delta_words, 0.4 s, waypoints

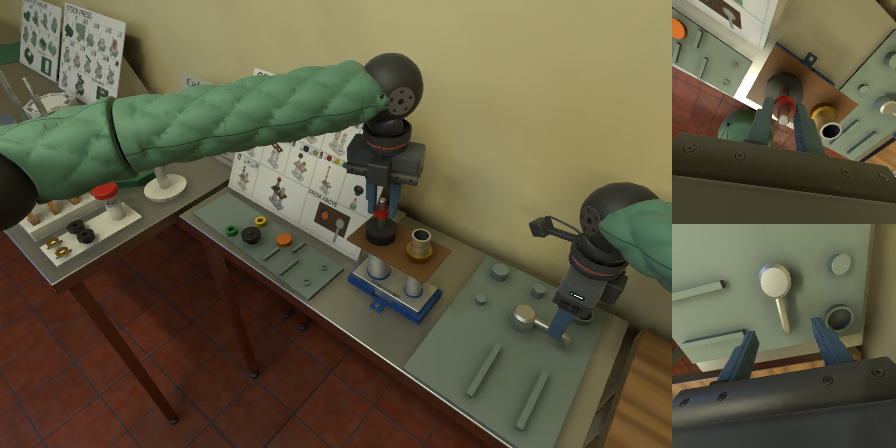R 345 558 381, 0 100 0, 64 0 77, 65. L 64 445 524, 0 100 0, 94 0 -34, 25. Base. Camera 637, -2 68 74, 100 3 0

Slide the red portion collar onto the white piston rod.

R right 0 L down 29 near 1 close 4 B500500500
